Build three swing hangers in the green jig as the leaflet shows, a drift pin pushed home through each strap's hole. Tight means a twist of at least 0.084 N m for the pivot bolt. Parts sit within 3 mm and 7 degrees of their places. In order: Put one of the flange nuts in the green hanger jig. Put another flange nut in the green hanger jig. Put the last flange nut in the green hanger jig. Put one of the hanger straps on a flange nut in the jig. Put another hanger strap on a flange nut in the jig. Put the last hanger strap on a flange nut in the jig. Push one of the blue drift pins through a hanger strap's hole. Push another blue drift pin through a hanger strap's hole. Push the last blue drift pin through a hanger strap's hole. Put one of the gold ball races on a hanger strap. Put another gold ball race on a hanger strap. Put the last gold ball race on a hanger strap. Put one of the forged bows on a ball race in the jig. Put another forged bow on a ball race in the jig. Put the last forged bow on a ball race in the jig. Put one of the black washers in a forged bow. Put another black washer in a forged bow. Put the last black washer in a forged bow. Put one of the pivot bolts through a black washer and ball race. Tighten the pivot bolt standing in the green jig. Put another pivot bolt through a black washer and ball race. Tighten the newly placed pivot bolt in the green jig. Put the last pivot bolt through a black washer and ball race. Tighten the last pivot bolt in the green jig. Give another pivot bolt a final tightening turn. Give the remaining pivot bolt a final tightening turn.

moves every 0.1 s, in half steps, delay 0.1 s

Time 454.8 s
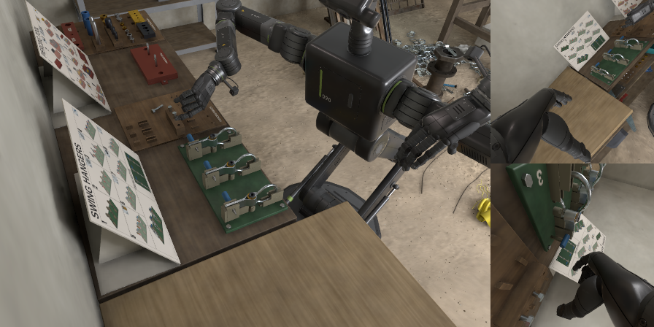C545 R454690502410542486515500401048t515503624i515589624m506543574r490541566l479539560e491662610 L597637398500600500598500521096t515512623i521394624m504394625r487393622l472396602e666651399

R483480516505490469500t501511484i501489485
R482484520507488463500t501509487i502490490
R480486524507488463500t501511492i502490496e506506505
R478488524509488463500t501511497i501490499e500502498
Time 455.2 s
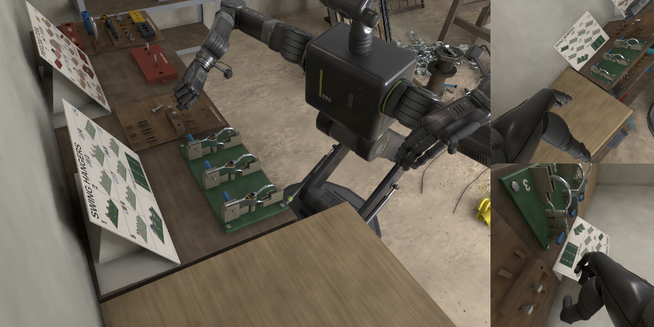C545 R451687505423561483522500402029t516516608i516575608m506543574r490541566l479539560e494663613 L597637398500600500598500521096t515512623i521394624m504394625r487393622l472396602e666651399

R476492524509488463500t501510499i500495500e493496493
R476492522511488463500t501509499i501495500e485488487
R476498524511488463500t500497500i500499500l500500499
R474500524511488463500t500497499i501496498m500500498r500500498l500501498
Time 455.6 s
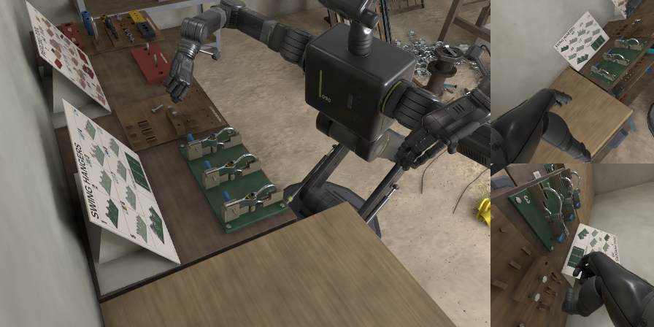C545 R446686510442579482530500405013t517528606i517567608m506543574r490541566l479539560e493662612 L597637398500600500598500521096t515512623i521394624m504394625r487393622l472396602e665651399

R474502524513488465500t500499500i500498500m500501500r500499500l500501500
R474504524515488465500t500503500r500500501l500500501
R472506525515488465500t501504500m500500501e471472466
R472508525515490467500t500501500i500499500e471468462
